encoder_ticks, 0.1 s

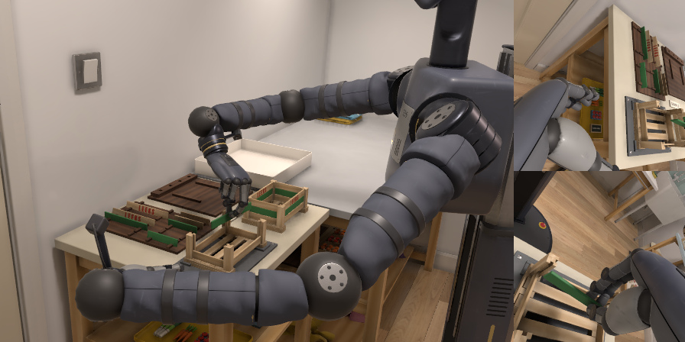R joints 73 25 -78 82 115 -84 -96, 471 -20 113, 5 18 -98, -83 55 6, 0, tips 15 38 124, 24 52 125, 7 54 125, -10 43 55, -22 42 51. L joints 46 39 -27 51 106 -91 15, 567 280 112, -50 -83 -26, -81 33 49, 96, tips 15 12 123, 21 -106 124, 4 -106 125, -13 -107 122, -28 -104 102. Torso joints 635. Camera 314 1068 609, 9 -94 -34, -99 -11 4
2874,2327,1156,2978,3352,1090,958,0,15,38,124,24,52,125,7,54,125,-10,43,55,-22,42,51,2567,2497,1742,2627,3254,1010,2216,96,15,12,123,21,-106,124,4,-106,125,-13,-107,122,-28,-104,102,635

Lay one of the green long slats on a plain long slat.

2869,2281,1137,2989,3353,1059,917,0,16,44,122,23,49,124,6,50,123,-10,43,56,-21,41,51,2567,2497,1742,2628,3254,1011,2217,96,15,12,123,21,-106,124,4,-106,125,-13,-107,122,-28,-104,102,635
